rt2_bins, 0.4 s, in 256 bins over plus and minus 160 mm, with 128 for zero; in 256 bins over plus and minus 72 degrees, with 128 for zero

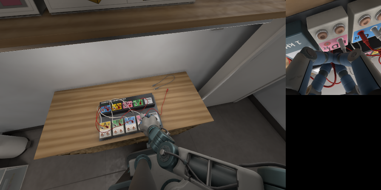R 1 396 91, -11 62 -78, -46 66 59, 5, tips 0 -11 155, 7 0 155, 0 13 157, -15 0 159. Base. Head 78 60. Camera -46 228 696, 10 49 -87, 98 -21 0

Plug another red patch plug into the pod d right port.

0 129 128 122 129 126 128 255 128 123 133 134 128 137 128 135 138 122 128 138 128 128 128 128 128
